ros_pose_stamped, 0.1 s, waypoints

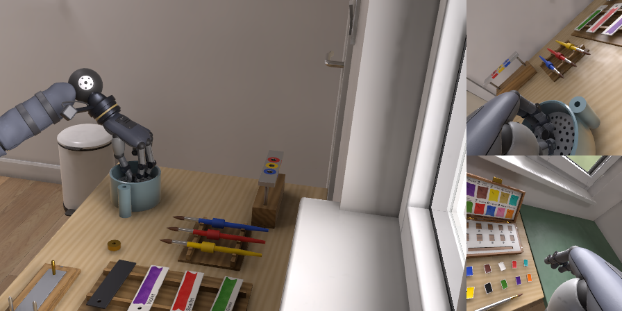R 437 61 1019, 0 0 -100, 100 0 0, 96, tips 15 -12 123, 21 106 124, 4 106 125, -13 107 122, -28 104 102. L 26 620 822, 8 5 -100, -81 -58 -9, 8, tips 15 -34 124, 23 -57 125, 6 -57 125, -10 -43 56, -22 -42 51. Base. Camera 1062 119 1411, -73 54 -42, 58 82 4
right_pose: {position: {x: 0.4369, y: 0.0613, z: 1.0192}, orientation: {x: 0.707, y: 0.707, z: 0.000, w: 0.000}}
right_gripper: {position: 0.0960}
right_thumb: {thumb_x: 0.0149, thumb_y: -0.0120, thumb_z: 0.1231}
right_index: {index_x: 0.0211, index_y: 0.1056, index_z: 0.1242}
right_middle: {middle_x: 0.0039, middle_y: 0.1063, middle_z: 0.1253}
right_ring: {ring_x: -0.0125, ring_y: 0.1067, ring_z: 0.1216}
right_little: {little_x: -0.0282, little_y: 0.1044, little_z: 0.1022}
left_pose: {position: {x: 0.0257, y: 0.6202, z: 0.8216}, orientation: {x: -0.890, y: 0.454, z: -0.023, w: 0.039}}
left_gripper: {position: 0.0076}
left_thumb: {thumb_x: 0.0152, thumb_y: -0.0342, thumb_z: 0.1241}
left_index: {index_x: 0.0232, index_y: -0.0570, index_z: 0.1252}
left_middle: {middle_x: 0.0060, middle_y: -0.0566, middle_z: 0.1252}
left_ring: {ring_x: -0.0103, ring_y: -0.0428, ring_z: 0.0562}
left_little: {little_x: -0.0219, little_y: -0.0418, little_z: 0.0512}
base: {forward: 0.0000, left: 0.0000, turn_left: 0.000}

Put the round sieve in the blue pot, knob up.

right_pose: {position: {x: 0.4368, y: 0.0603, z: 1.0195}, orientation: {x: 0.707, y: 0.707, z: 0.000, w: 0.000}}
left_pose: {position: {x: 0.0259, y: 0.6193, z: 0.8074}, orientation: {x: -0.889, y: 0.455, z: -0.019, w: 0.037}}
left_gripper: {position: 0.0000}
left_thumb: {thumb_x: 0.0162, thumb_y: -0.0450, thumb_z: 0.1212}
left_index: {index_x: 0.0222, index_y: -0.0512, index_z: 0.1232}
left_middle: {middle_x: 0.0054, middle_y: -0.0500, middle_z: 0.1223}
left_ring: {ring_x: -0.0104, ring_y: -0.0431, ring_z: 0.0561}
left_little: {little_x: -0.0214, little_y: -0.0411, little_z: 0.0515}
base: {forward: 0.0000, left: 0.0000, turn_left: 0.001}
